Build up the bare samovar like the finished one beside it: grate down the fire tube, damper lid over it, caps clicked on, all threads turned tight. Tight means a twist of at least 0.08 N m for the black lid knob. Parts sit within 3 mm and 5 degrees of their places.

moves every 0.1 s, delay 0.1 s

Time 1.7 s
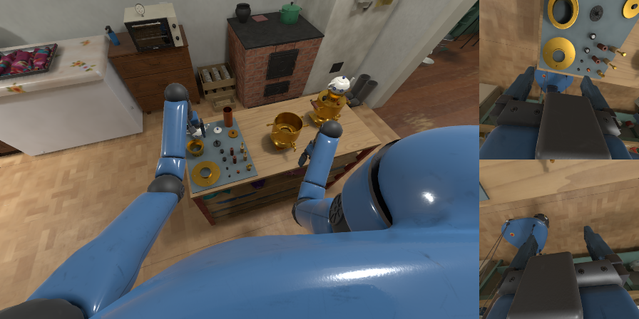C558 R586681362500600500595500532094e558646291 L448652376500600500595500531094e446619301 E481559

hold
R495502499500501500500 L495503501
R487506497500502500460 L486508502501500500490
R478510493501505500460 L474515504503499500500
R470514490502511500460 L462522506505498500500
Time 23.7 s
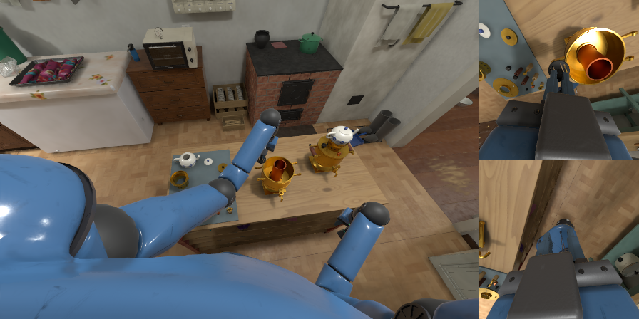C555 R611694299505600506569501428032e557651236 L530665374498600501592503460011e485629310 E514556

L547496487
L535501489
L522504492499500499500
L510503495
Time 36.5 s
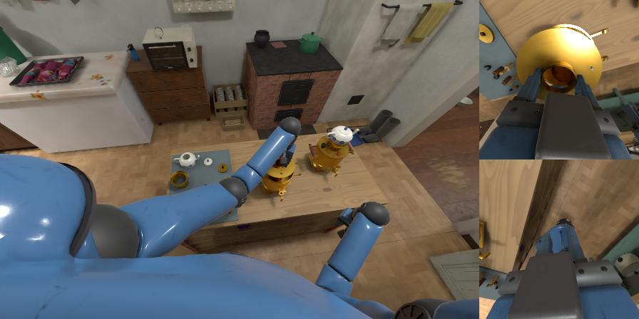C555 R610694299505600506569501428032e556651236 L548671368499600500592501462067e494624309 E514556

L503500500
L500499500
hold
hold
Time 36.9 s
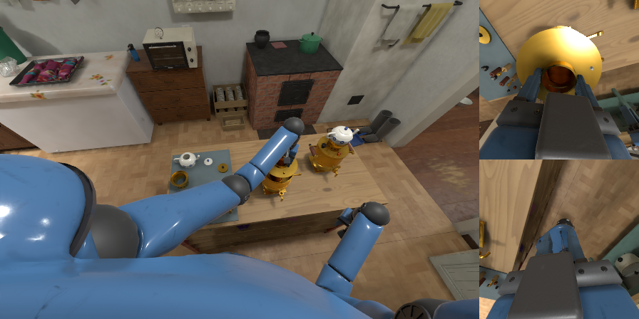C555 R611694299505600506569501428032e557651236 L550671368499600500593501462067e496622310 E514556

hold
hold
hold
hold
L500500499
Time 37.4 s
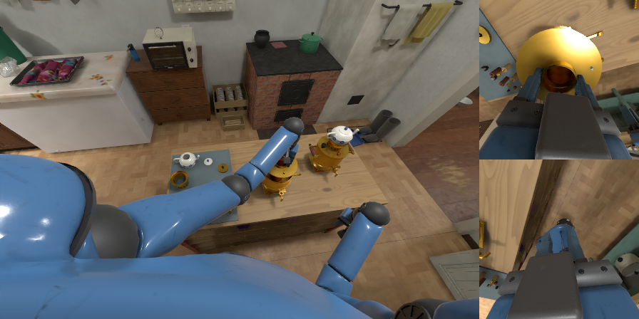C555 R610694299505600506569501428032e556651236 L550671368499600500593501462067e496622310 E514556

L501502499501500500500
L501505499
L500508499
L500512499
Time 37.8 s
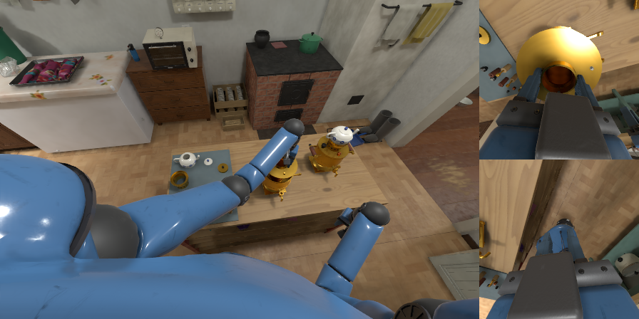C555 R611694299505600506569501428032e557651236 L550673368499600501593501462067e496622310 E514556

L500515500
L500518500
L499518500
L499514499
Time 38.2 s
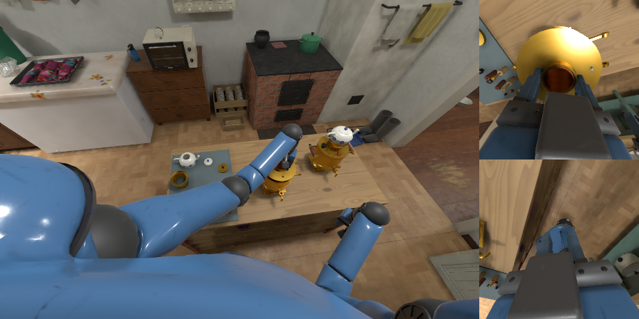C555 R611694299505600506569501428032e557651236 L550680368499600501593501462067e496623309 E514556

L500509499
hold
hold
hold
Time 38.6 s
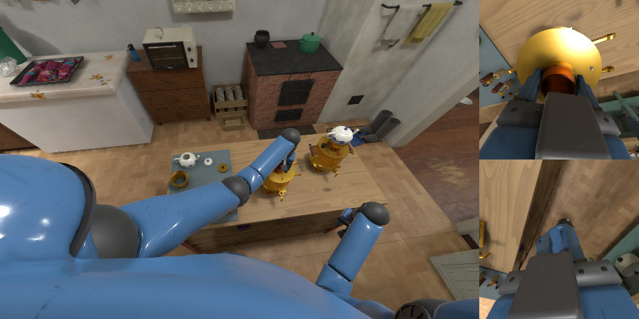C555 R611694299505600506569501428032e557651236 L550684368500600501593501462067e496623309 E514556

L499500499500500500511
hold
hold
hold
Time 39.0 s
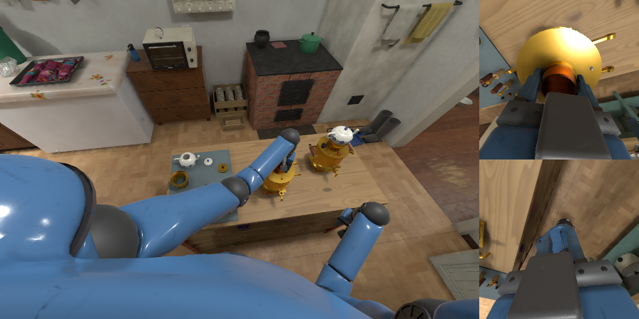C555 R611694299505600506569501428032e557651236 L550685368500600501593500462067e495623309 E514556

hold
hold
L500494500
L500485500
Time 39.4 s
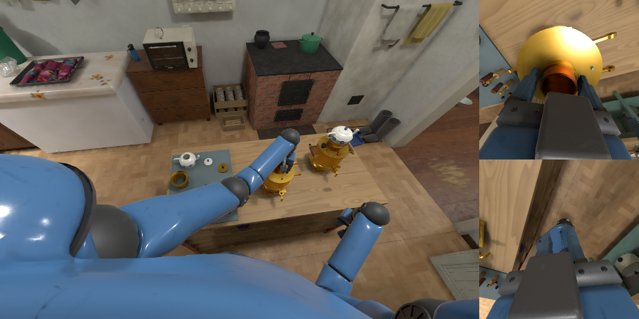C555 R611694299505600506569501428032e557651236 L550684368500600501593501462078e496623309 E514556

L499474499499500500500
L495466498497501500500
L484470499498502498460
L468482503502500494460
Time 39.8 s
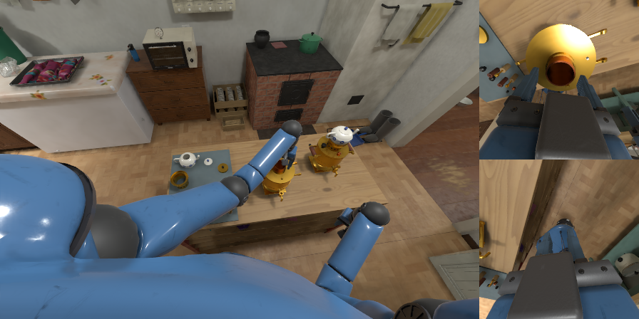C555 R610694299505600506569501428032e556651236 L548672368500600499592499461078e495623310 E514556

L456498508505499492460
L452510513507499492500
L453519515507499493469
L455523516507500494500
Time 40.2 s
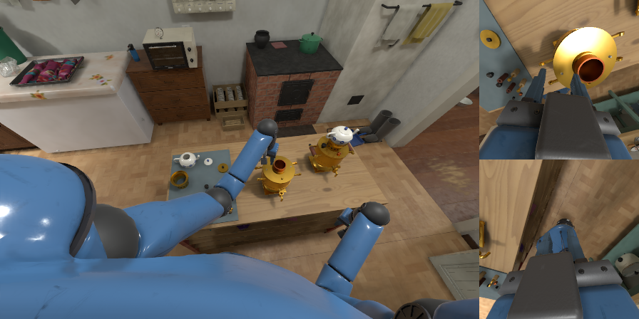C555 R611694299505600506569501428032e557651236 L530673372512599507592492462044e482634305 E514556

L457525516507502495500
L458526516507503496500
L459528516507503497500
L460530515506503498500
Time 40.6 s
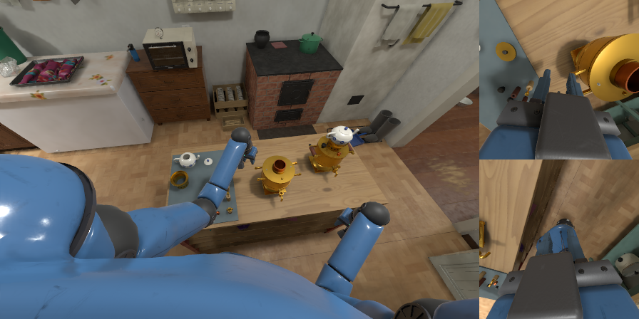C555 R611694299505600506569501428032e557651236 L511684379520597517590489458034e468641298 E514556

L461531515505504499500
L462533515506506499500
L462534516506506500500
L463534516506506500500
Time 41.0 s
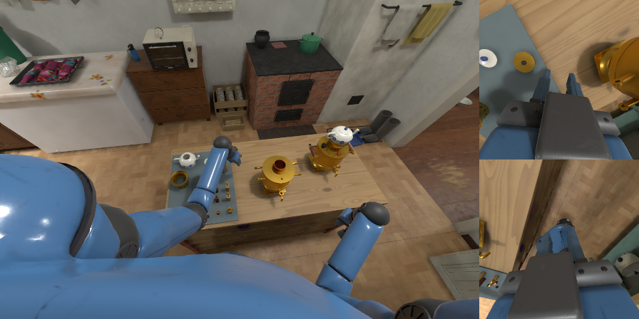C555 R611694299505600506569501428032e557651236 L494698386524594523586491450034e461644295 E514556

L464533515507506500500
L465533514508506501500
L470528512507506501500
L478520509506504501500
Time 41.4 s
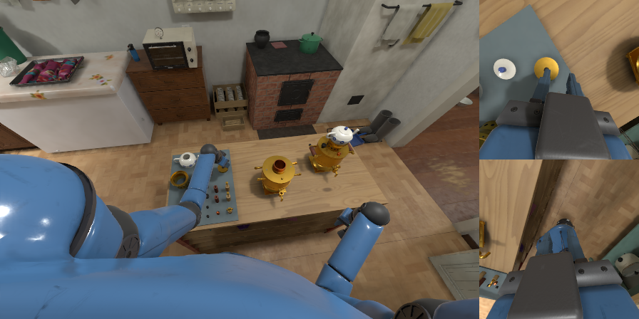C555 R611694299505600506569501428032e557651236 L478713393526592530581497442034e455644297 E514556

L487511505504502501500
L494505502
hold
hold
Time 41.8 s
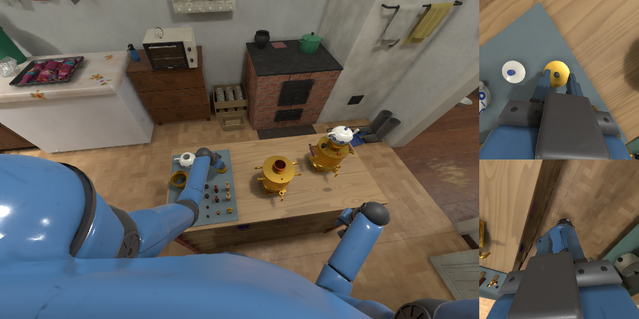C555 R611694299505600506569501428032e557651236 L473718395526591534579500439034e453643298 E514556

hold
hold
L494496494501501500500
L489494489
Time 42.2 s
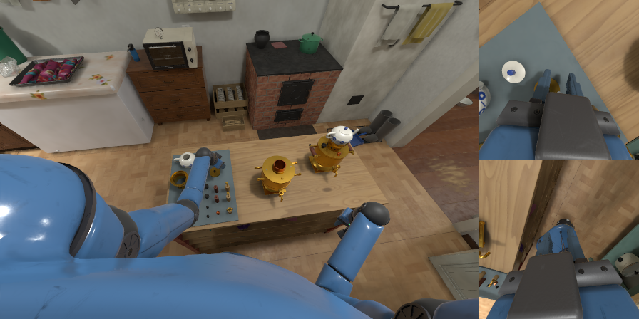C555 R611694299505600506569501428032e557651236 L473718395526591534579500439034e453643298 E514556

L486499491
L486505495499499500500
L491505498
hold
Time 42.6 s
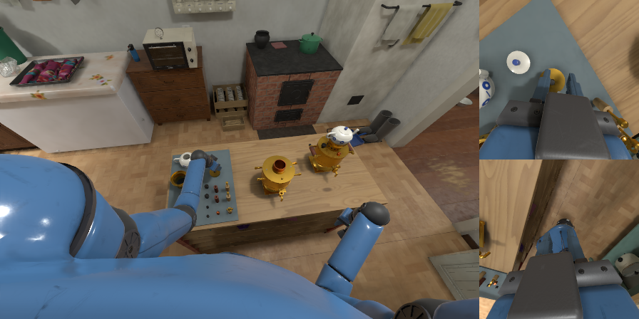C555 R611694300505600506569501428032e557651236 L467718391526591534579500439034e451645294 E514556

hold
L500500500
hold
hold
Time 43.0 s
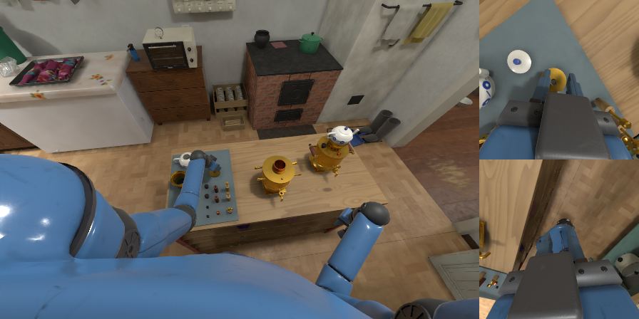C555 R611694299505600506569501428032e557651236 L467718391526591533579500439034e451645294 E514556

L494494494499498499500
L488491489499497497500
L487498490500500499500
L489506494501502502500
